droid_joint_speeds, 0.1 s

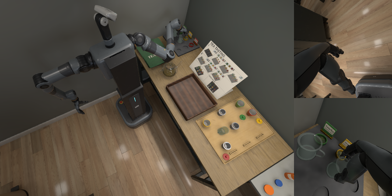R joints -39 40 45 102 22 -80 63, 151 -766 929, -4 1 -100, -10 -100 0, 50, tips 17 11 124, 26 77 125, 6 78 125, -14 43 56. L joints 16 94 -94 94 -94 34 -64, 97 473 683, -15 -50 -85, 44 -80 40, 96, tips 17 13 122, 29 -106 123, 6 -107 125, -18 -107 121. Torso joints 692. Base. Camera -706 138 2000, 37 -19 -91, -52 -85 -4

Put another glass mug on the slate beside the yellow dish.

[0.00, 0.01, 0.01, 0.00, 0.01, -0.01, 0.00, 0.43, 0.000, -0.012, 0.000, 0.001, 0.011, 0.000, 0.000, 0.011, 0.000, 0.000, 0.000, 0.000, 0.00, 0.00, 0.00, 0.00, -0.01, 0.00, 0.01, 0.00, 0.000, 0.000, 0.000, 0.000, 0.000, 0.000, 0.000, 0.000, 0.000, 0.000, 0.000, 0.000, 0.000, 0.000, 0.000, 0.00]
